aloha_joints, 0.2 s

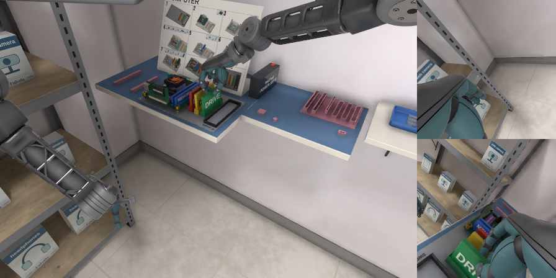R joints 27 62 -70 111 83 -33 -48, 353 -168 956, 1 8 -100, 21 98 8, 8, tips 19 36 123, 23 61 125, 6 56 122, -10 43 56. L joints -9 7 -83 44 -48 -63 145, 75 111 632, -1 0 -100, -88 -48 1, 96, tips 15 12 123, 21 -106 124, 4 -106 125, -13 -107 122. Torso joints 577. Camera -372 -267 1364, 76 11 -64, 15 -99 0
[-0.152, 0.126, -1.441, 0.771, -0.831, -1.098, 2.530, 1.00, 0.015, 0.012, 0.123, 0.021, -0.106, 0.124, 0.004, -0.106, 0.125, -0.013, -0.107, 0.122, 0.479, 1.085, -1.217, 1.935, 1.442, -0.577, -0.844, 0.08, 0.019, 0.036, 0.123, 0.023, 0.061, 0.125, 0.006, 0.056, 0.122, -0.010, 0.043, 0.056, 0.577]

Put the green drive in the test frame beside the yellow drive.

[-0.152, 0.125, -1.441, 0.768, -0.831, -1.097, 2.531, 1.00, 0.015, 0.012, 0.123, 0.021, -0.106, 0.124, 0.004, -0.106, 0.125, -0.013, -0.107, 0.122, 0.489, 1.099, -1.211, 1.961, 1.434, -0.594, -0.818, 0.07, 0.019, 0.037, 0.123, 0.023, 0.061, 0.125, 0.006, 0.057, 0.122, -0.010, 0.043, 0.056, 0.577]
